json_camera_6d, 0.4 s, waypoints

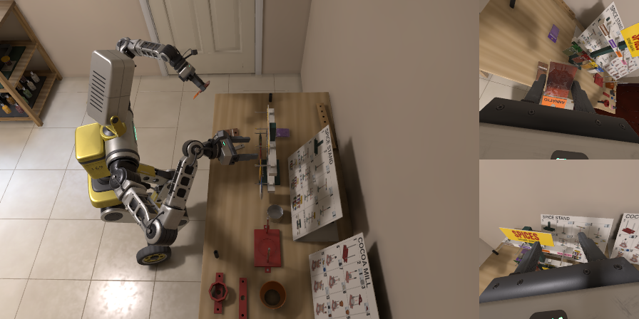R 37 -41 1191, 91 -4 42, 31 72 -62, 72. L -169 -338 1566, 69 63 35, 4 45 -89, 49. Base. Camera 1402, -4 -54 -84
{"right": {"position": [0.037, -0.041, 1.191], "rotation": [0.278, -0.690, -0.669, 0.314, 0.723, -0.615], "gripper": 0.072}, "left": {"position": [-0.169, -0.338, 1.566], "rotation": [0.718, -0.635, -0.285, 0.042, 0.448, -0.893], "gripper": 0.049}, "base": [0.000, 0.000, 0.000]}

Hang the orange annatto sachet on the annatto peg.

{"right": {"position": [0.037, -0.040, 1.190], "rotation": [0.279, -0.688, -0.670, 0.307, 0.725, -0.617], "gripper": 0.072}, "left": {"position": [-0.169, -0.338, 1.565], "rotation": [0.717, -0.636, -0.285, 0.042, 0.448, -0.893], "gripper": 0.048}, "base": [0.053, -0.005, -0.203]}
